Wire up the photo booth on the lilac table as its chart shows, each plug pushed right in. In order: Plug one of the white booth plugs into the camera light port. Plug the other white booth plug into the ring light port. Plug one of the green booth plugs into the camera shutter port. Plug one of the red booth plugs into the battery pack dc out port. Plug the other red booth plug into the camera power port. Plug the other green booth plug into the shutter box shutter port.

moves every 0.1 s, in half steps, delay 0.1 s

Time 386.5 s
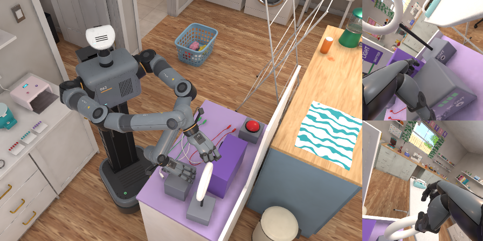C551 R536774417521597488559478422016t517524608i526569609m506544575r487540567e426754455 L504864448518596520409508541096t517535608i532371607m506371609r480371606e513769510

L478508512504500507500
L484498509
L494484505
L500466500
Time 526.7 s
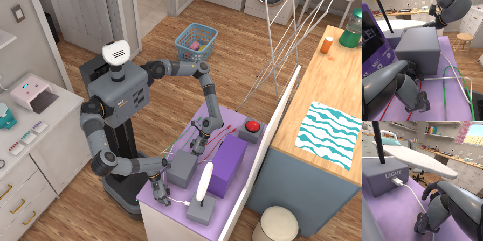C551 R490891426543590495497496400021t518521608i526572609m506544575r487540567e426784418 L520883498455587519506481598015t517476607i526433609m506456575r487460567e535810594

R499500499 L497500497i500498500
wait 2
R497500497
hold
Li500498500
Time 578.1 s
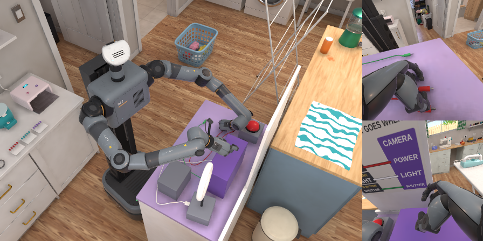C551 R566815463544568558573509433016t517525608i526569609m506544575r487541567e443797428 L582893551529590531591484461016t518476607i526432609m506456574r487460566e539810580

hold
hold
Lt500495499i500505500
hold
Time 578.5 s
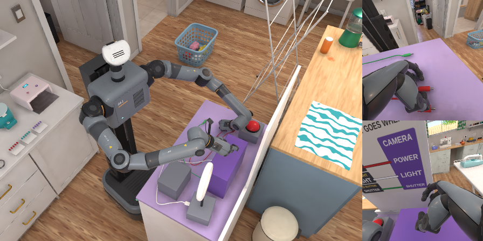C551 R566815463544568558573509433016t517525608i526569609m506544575r487541567e443797428 L582893551529590531591484461015t517476608i526431609m506456574r487460566e539810580

Li500505500
Li500505500
Li500505500
Lt500498500i500505500
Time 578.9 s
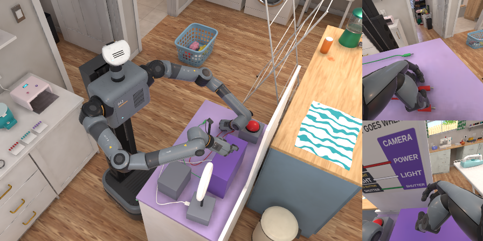C551 R566815463544568558573509433016t517525608i526569609m506544575r487541567e443797428 L582893551529590531591484461007t518471607i525438609m506456574r487460566e539810580

Lt500497500i500505500
Lt500497500i500505500
Lt500497500i500505500
Lt500496500i500505500
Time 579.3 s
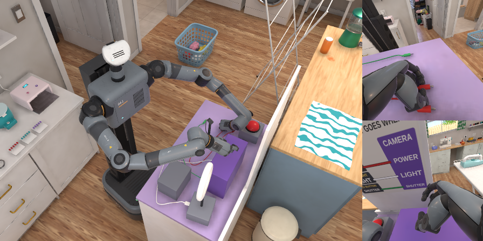C551 R566815463544568558573509433016t517525608i526569609m506544575r487541567e443797428 L582894551529591531591484461002t518469608i525444609m506456574r487460566e539810580

Lt500496498i499505497
L500502500t502486493i499513491m500500498r500500498
Lt504477487i499521484m500500497r500500497
Lt504476487i498521484
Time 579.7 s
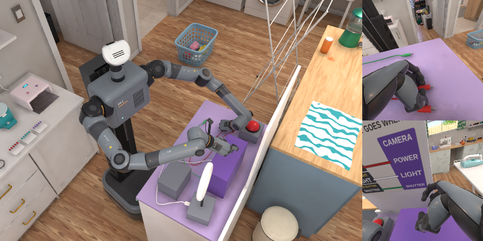C551 R566815463544568558573509433016t517525608i526569609m506544575r487541567e443797428 L582894551529591531591484461000t517468608i525446609m506456573r487460566e539810580

Lt504480490i499518488m500500497r500500497
Lt503484493i499514491m500500497r500500497
L500502500t503487494i499512492m500500497
Lt504485493i499514491m500500497r500500497
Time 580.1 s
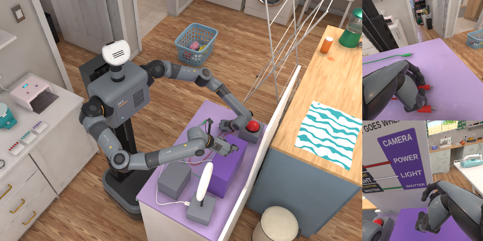C551 R566815463544568558573509433016t517525608i526569609m506544575r487541567e443797428 L582894551529591531591484461000t515467608i524447609m506456570r487460562e539811580

Lt505482491i499516489m500500497
Lt505480489i499518486m500500497r500500497
Lt505478488i498520485m500500497r500499497
Lt506475486i499522483
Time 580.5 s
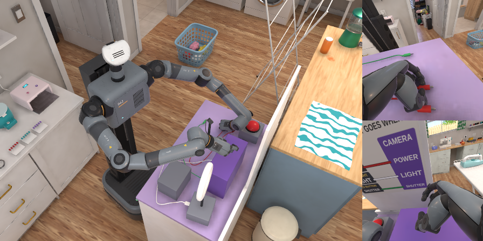C551 R566815463544568558573509433016t517525608i526569609m506544575r487541567e443797428 L582894551529591531591484461000t515467608i524447609m506456566r487460559e539811580

Lt506475485i498523481m500499498
Lt514476485
Lt515476485
hold
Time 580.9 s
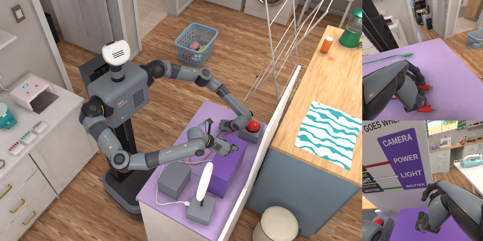C551 R566815463544568558573509433016t517525608i526569609m506544575r487541567e443797428 L582894551529591531591484461000t517467608i524447610m506455564r487459557e539811580

Lt513476485
hold
Lt506476485
hold
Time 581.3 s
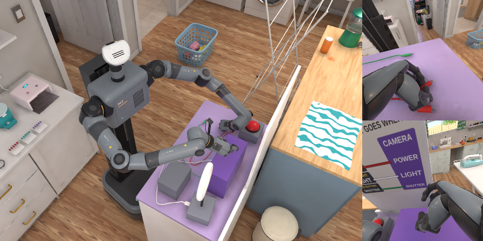C551 R566815463544568558573509433016t517525608i526569609m506544575r487541567e443797428 L582894551529591531591484461000t529468608i524447611m506455564r487459557e539811580

hold
hold
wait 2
R494504503501502501500 L501482501
R487508504504502502500 L500462500
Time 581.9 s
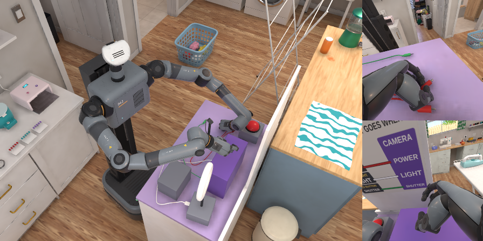C551 R566815463544568558573509433016t517525608i526569609m506544575r487541567e443797428 L582894551529591531591484461000t530468608i524447611m506455564r487459557e539811580

R483510502504502502500 L490448493496504498500
R480508502504504502500 L475444485492512497500
R479510504507504502500 L454452472487522495500
R476512504508504503500 L435464457484528498500
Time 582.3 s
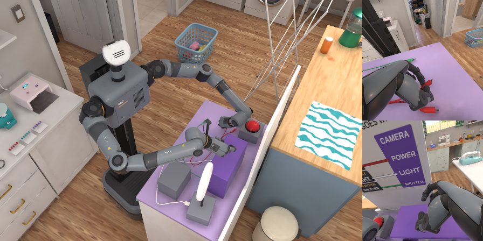C551 R564816463545568559572512432016t517525608i526569609m506544575r487541567e440798427 L581885550531591528590482459000t530468608i524447611m506455564r487459557e539805586

R474514502508504503500 L422474450487532498500
R473516501508504503500 L417478447489534500500
R469518499508506503500 L414482444490532498500
R465518500510508505500 L412484445492532500500
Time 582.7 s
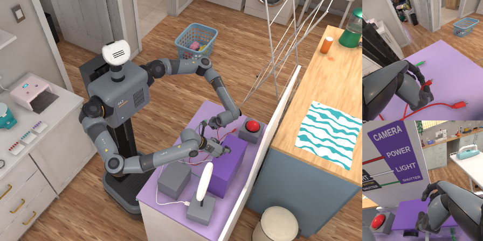C551 R558819464545565561570517430016t517525608i526569609m506544575r487541567e436800424 L566878539538592511578475443000t530468608i524447611m506455564r487459557e538801592

R460520499510508505500 L411486447492534500500
R459520497510510505500 L412488448490534501500
R459520495510510507500 L411490449490532501500
R461520493510510507500 L409492451489532500500
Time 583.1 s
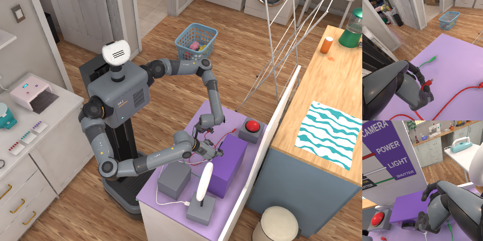C551 R549824464548561563563525427016t517525608i526569609m506544575r487541567e428803421 L545874525539592492558469425000t530468608i524447611m506455564r487459557e539802590

R461520493510510505500 L412492451487534498500
R461520493508510506500 L412492451487534501500
R462518492510510507500 L412496454487534501500
R463520493510512507500 L414498455486534500500
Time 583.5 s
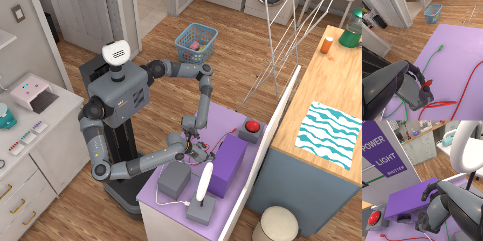C551 R541828463550559563556534424016t517525608i526569609m506544575r487541567e421805419 L525872513535590474538461416000t530468608i524447611m506455564r487459557e540806582

R463520493508512506500 L418500457484534501500
R465520492507510507500 L420504460486534502500
R465522492508510509500 L420506460486534500500
R468522492507512507500 L425508458484534498500
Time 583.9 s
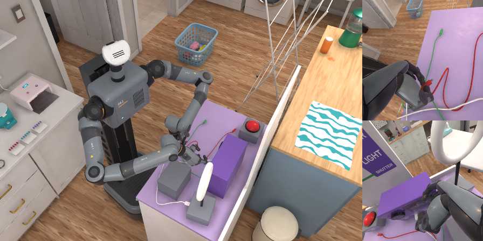C551 R533832461553557563547541422016t517525608i526569609m506544575r487541567e414806417 L506872503526586456515452414000t530468608i524447611m506455564r487459557e539812573

R468522492507512507500 L429512457484534498500
R469522493507512507500 L430512456486534500500
R471524492507512507500 L433512453484534498500
R471526492507510507500 L438516449483534497500
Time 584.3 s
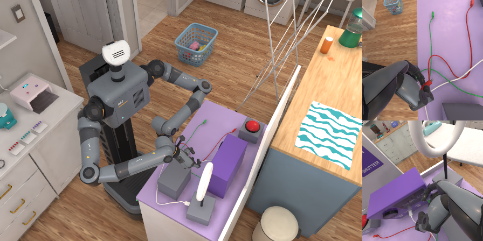C551 R525837459555557561537548421016t517525608i526569609m506544575r487541567e408807417 L490874492514580442492442419000t530468608i524447611m506455564r487459557e537817561

R472528491507510507500 L443516446485532495500
R473528492505510509500 L446516443485532495500
R478528494505510509500 L451518439483532494500
R482526495505508506500 L458518438483532491500
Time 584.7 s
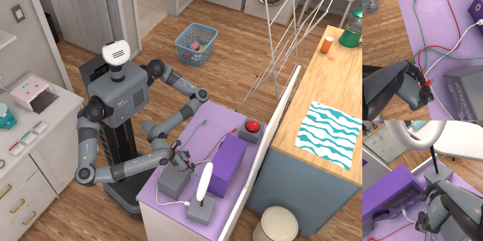C551 R520842457557557559529554421016t517525608i526569609m506544575r487541567e403808416 L478877482502573432474435429000t530468608i524447611m506455564r487459557e533820549

R486524497503506503500 L462520437485532490500
R490524498503504503500 L469520435485532490500
R493520498 L482518440486526491500
R493516498501502501500 L497516450490520493500
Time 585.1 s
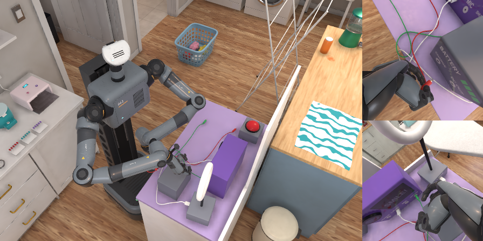C551 R516848456558557558523557421016t517525608i526569609m506544575r487541567e400810417 L468881467489565425453430446000t530468608i524447611m506455564r487459557e528821538

R497510500 L502510473
L503502492499504499500
hold
hold
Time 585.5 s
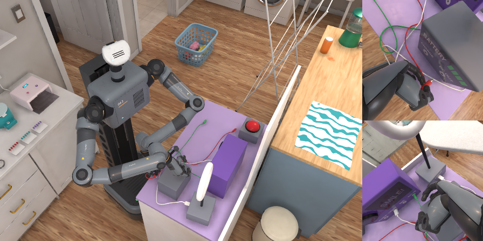C551 R515851456558557558521558421016t517525608i526569609m506544575r487541567e399811417 L467884458482561423444429457000t530468608i524447611m506455564r487459557e526820535

hold
hold
R499502499 L503502497
R499504499 L506504495
R499504499 L507504493
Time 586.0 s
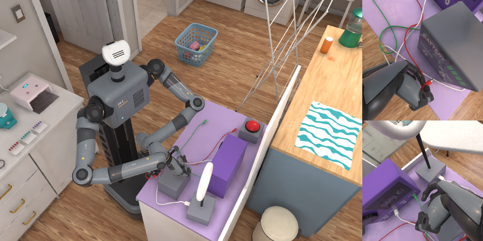C551 R515851456558557558521558421016t517525608i526569609m506544575r487541567e399811417 L467884458482561423443429457000t530468608i524447611m506455564r487459557e526820535

R500504497 L507502493
R500506497 L507502490
R500506500 L507504490
R500504500 L506504492
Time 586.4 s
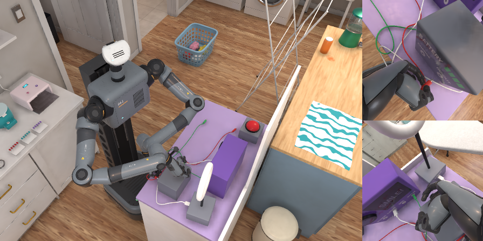C551 R515853455558557558521558421016t517525608i526569609m506544575r487541567e399811417 L469885456482561423444429457000t530468608i524447611m506455564r487459557e526820535

R499504499 L507502493
R499506499 L507502493500502503500
R500506497 L507504493
R500506497 L506502495
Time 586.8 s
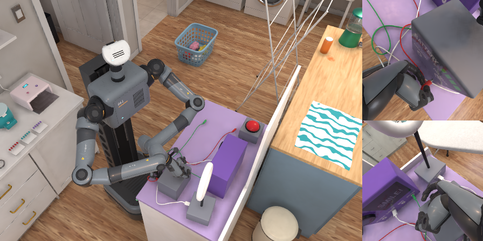C551 R515854455558557558521558421016t517525608i526569609m506544575r487541567e399811417 L470885454481561423444429458000t530468608i524447611m506455564r487459557e527820535

R499506499 L503500497
R499508499
R499510499
R500510500
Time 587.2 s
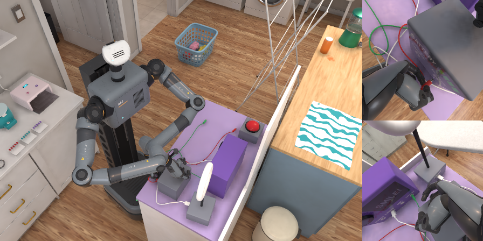C551 R515855454558557558521558421016t517525608i526569609m506544575r487541567e398812417 L471886454481561423444429458000t530468608i524447611m506455564r487459557e527820535

R500508500
R500508500
R500510500
R501510501
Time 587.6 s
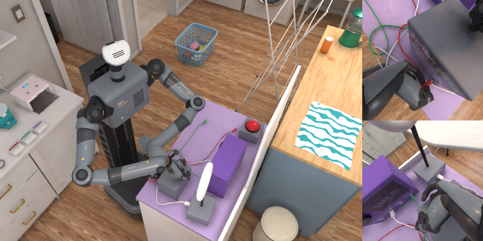C551 R515857454558557558521558421016t517525608i526569609m506544575r487541567e398812418 L471886454481561423444429458000t530468608i524447611m506455564r487459557e527820535

R500500500
hold
hold
hold
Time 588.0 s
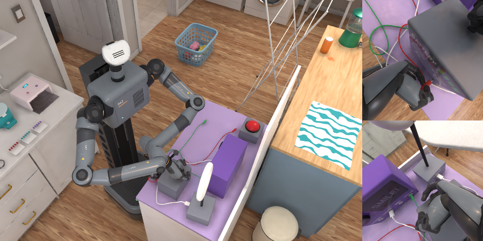C551 R515858454558557558521558421016t517525608i526569609m506544575r487540567e398813418 L471886454481561423444429458000t530468608i524447611m506455564r487459557e527820535

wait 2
R501502501
R501514501
R501526501r500499500
R501528501r500500501
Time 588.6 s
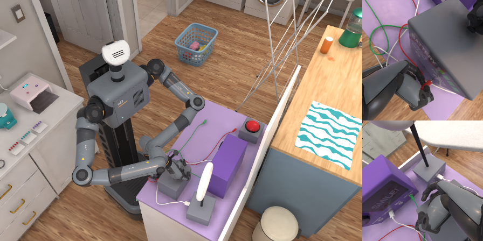C551 R515858454558558557521557421016t517525608i526569609m506544575r487539565e398813418 L470885454481561423444429458000t530468608i524447611m506455564r487459557e527820535

hold
Rr500501502
hold
Rr500502503
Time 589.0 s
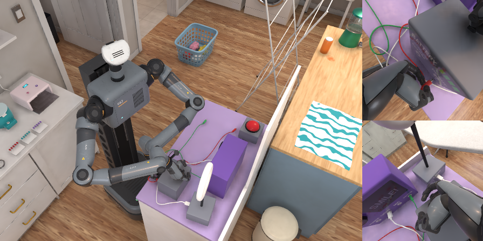C551 R515859454558559556521556420016t517525608i526569609m506544575r487538564e399813418 L470886454481561423444429458000t530468608i524447611m506455564r487459557e527820535

Rr500503504
L504500499
L506500497
Rr500504505
hold
